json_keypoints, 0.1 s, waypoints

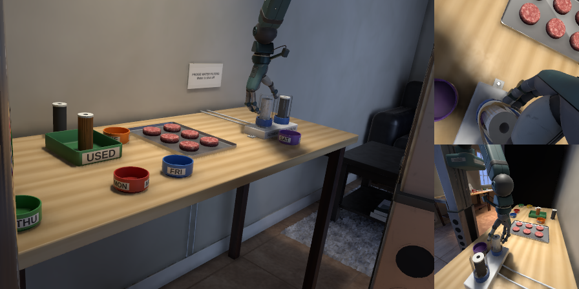R 413 -438 116, -35 -48 -80, 46 66 -60, 71, tips 15 4 125, 22 90 126, 4 90 125. Camera -28 836 361, 41 -86 -30, -88 -46 11
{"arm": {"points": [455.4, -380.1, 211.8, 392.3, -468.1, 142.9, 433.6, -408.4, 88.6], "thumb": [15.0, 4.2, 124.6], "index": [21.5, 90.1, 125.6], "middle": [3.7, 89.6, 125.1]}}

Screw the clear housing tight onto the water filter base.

{"arm": {"points": [482.8, -420.0, 210.3, 383.1, -445.8, 137.9, 441.8, -430.4, 91.7], "thumb": [16.6, 24.3, 124.2], "index": [20.2, 76.4, 126.0], "middle": [4.1, 81.9, 124.2]}}
